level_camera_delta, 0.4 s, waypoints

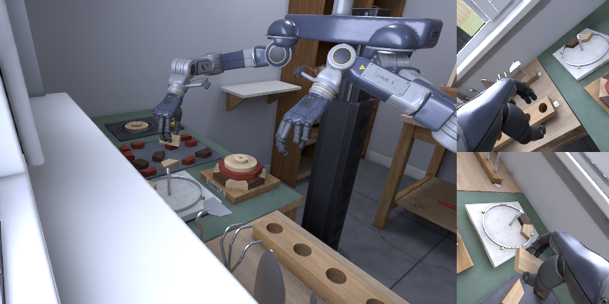R -176 378 930, 0 100 1, -40 1 -92, 33, tips 15 24 124, 24 72 125, 7 72 125, -10 43 55, -22 42 51. L 178 300 694, 0 100 0, 81 0 59, 52, tips 15 -14 124, 24 -80 125, 7 -80 125, -10 -40 66, -22 -39 60. Base. Camera 533, 2 42 91, 100 -4 0

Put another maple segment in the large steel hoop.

R505490351499477500486t506541482i497477493m498477491r500500500l500500500 L500500499500500500499t500500500i500500500m500500500r500499500l500500501 B500500500
